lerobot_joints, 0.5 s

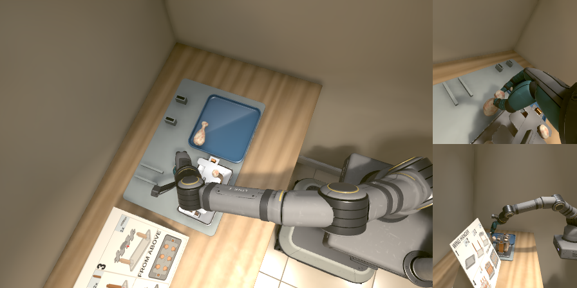R joints -46 55 -40 63 -8 54 107, 641 147 127, 33 12 -94, 34 -94 0, 8, tips 14 24 104, 13 52 105, 5 37 56. Torso joints 576. Base. Camera 381 303 964, 20 -30 -93, -92 -37 -8
{"j1.pos": -46.4, "j2.pos": 55.5, "j3.pos": -40.3, "j4.pos": 62.7, "j5.pos": -8.3, "j6.pos": 53.9, "j7.pos": 106.5, "grip.pos": 10, "thumb_x.pos": 13.8, "thumb_y.pos": 23.8, "thumb_z.pos": 104.0, "index_x.pos": 13.3, "index_y.pos": 52.4, "index_z.pos": 104.9, "middle_x.pos": 5.3, "middle_y.pos": 36.6, "middle_z.pos": 56.2, "t1.pos": 576.1, "forward.pos": 0.0, "left.pos": 0.0, "turn_left.pos": 0.0}

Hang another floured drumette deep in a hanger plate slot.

{"j1.pos": -50.9, "j2.pos": 54.7, "j3.pos": -41.8, "j4.pos": 67.9, "j5.pos": -8.9, "j6.pos": 52.3, "j7.pos": 111.9, "grip.pos": 0, "thumb_x.pos": 14.4, "thumb_y.pos": 29.5, "thumb_z.pos": 102.5, "index_x.pos": 14.0, "index_y.pos": 47.3, "index_z.pos": 103.5, "middle_x.pos": 5.2, "middle_y.pos": 36.6, "middle_z.pos": 56.8, "t1.pos": 576.1, "forward.pos": 0.2, "left.pos": 0.0, "turn_left.pos": 0.0}
